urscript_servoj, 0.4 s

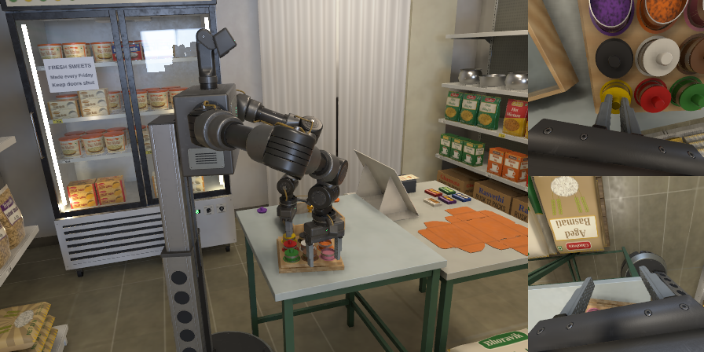R joints 92 58 -119 119 -65 -12 37, 402 -381 176, 0 0 -100, -93 -37 0, 80. L joints 72 -4 -118 104 -68 -24 3, 319 13 67, 0 0 -100, -27 -96 0, 15. Torso joints 924. Camera 255 -1410 786, -2 95 -31, 100 0 -5
servoj([1.6049, 1.0036, -2.0754, 2.0808, -1.1379, -0.2087, 0.6488]) # right
rq_move(69) # right
servoj([1.2570, -0.0718, -2.0666, 1.8234, -1.1854, -0.4184, 0.0518]) # left
rq_move(220) # left
set_torso([0.924])

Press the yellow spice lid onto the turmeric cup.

servoj([1.6037, 1.0031, -2.0755, 2.0801, -1.1372, -0.2094, 0.6485]) # right
servoj([1.2577, -0.0724, -2.0665, 1.8234, -1.1864, -0.4181, 0.0528]) # left
rq_move(254) # left
